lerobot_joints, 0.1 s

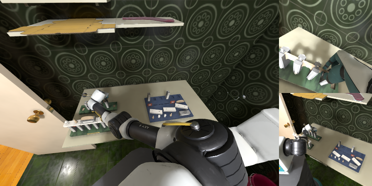R joints 46 -13 33 -37 -48 61, 684 -117 109, 12 13 -98, 83 -56 3, 0, tips 15 37 124, 16 55 125, 7 45 63, -10 43 56, -22 42 50. Torso joints 461. Base. Head -38 46. Camera 56 -52 764, 55 -43 -72, -62 -79 0
{"j1.pos": 45.8, "j2.pos": -13.4, "j3.pos": 33.3, "j4.pos": -37.1, "j5.pos": -48.5, "j6.pos": 61.3, "grip.pos": 0, "thumb_x.pos": 15.4, "thumb_y.pos": 37.5, "thumb_z.pos": 124.1, "index_x.pos": 16.2, "index_y.pos": 55.4, "index_z.pos": 125.1, "middle_x.pos": 6.7, "middle_y.pos": 45.1, "middle_z.pos": 63.0, "ring_x.pos": -9.8, "ring_y.pos": 43.1, "ring_z.pos": 56.1, "little_x.pos": -21.8, "little_y.pos": 41.8, "little_z.pos": 50.5, "t1.pos": 461.1, "forward.pos": 0.0, "left.pos": 0.0, "turn_left.pos": 0.0, "pan.pos": -38.1, "tilt.pos": 45.9}

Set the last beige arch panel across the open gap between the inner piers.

{"j1.pos": 45.4, "j2.pos": -13.4, "j3.pos": 34.3, "j4.pos": -36.9, "j5.pos": -49.0, "j6.pos": 60.8, "grip.pos": 0, "thumb_x.pos": 15.4, "thumb_y.pos": 35.5, "thumb_z.pos": 124.1, "index_x.pos": 16.2, "index_y.pos": 57.5, "index_z.pos": 125.1, "middle_x.pos": 6.7, "middle_y.pos": 45.2, "middle_z.pos": 63.1, "ring_x.pos": -10.0, "ring_y.pos": 42.9, "ring_z.pos": 56.0, "little_x.pos": -21.5, "little_y.pos": 41.8, "little_z.pos": 50.4, "t1.pos": 461.1, "forward.pos": 0.1, "left.pos": 0.2, "turn_left.pos": 0.0, "pan.pos": -38.0, "tilt.pos": 45.9}
